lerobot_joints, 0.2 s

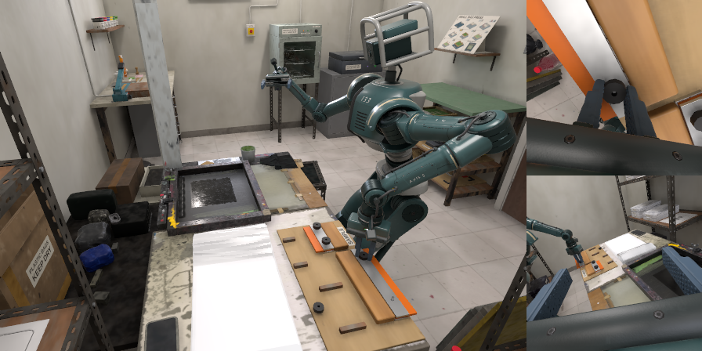R joints 45 41 -1 91 -55 88 -42, 466 -230 375, 7 100 -7, 100 -7 -5, 110. L joints 55 122 -90 125 87 -55 -110, 174 508 45, 0 1 -100, 91 -41 0, 25. Torso joints 365. Base. Camera 406 1254 701, 7 -88 -47, -100 -7 -2
{"right_j1.pos": 44.7, "right_j2.pos": 41.0, "right_j3.pos": -1.2, "right_j4.pos": 91.4, "right_j5.pos": -54.7, "right_j6.pos": 88.1, "right_j7.pos": -41.9, "right_grip.pos": 100, "left_j1.pos": 54.9, "left_j2.pos": 122.2, "left_j3.pos": -90.2, "left_j4.pos": 125.3, "left_j5.pos": 86.9, "left_j6.pos": -54.7, "left_j7.pos": -110.1, "left_grip.pos": 23, "t1.pos": 364.9, "forward.pos": 0.0, "left.pos": 0.0, "turn_left.pos": 0.0}

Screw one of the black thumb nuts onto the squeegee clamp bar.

{"right_j1.pos": 44.9, "right_j2.pos": 41.0, "right_j3.pos": -1.4, "right_j4.pos": 91.4, "right_j5.pos": -54.8, "right_j6.pos": 88.0, "right_j7.pos": -41.7, "right_grip.pos": 100, "left_j1.pos": 54.6, "left_j2.pos": 121.3, "left_j3.pos": -90.7, "left_j4.pos": 124.7, "left_j5.pos": 86.5, "left_j6.pos": -54.5, "left_j7.pos": -111.0, "left_grip.pos": 0, "t1.pos": 364.4, "forward.pos": 0.2, "left.pos": 0.1, "turn_left.pos": 0.0}
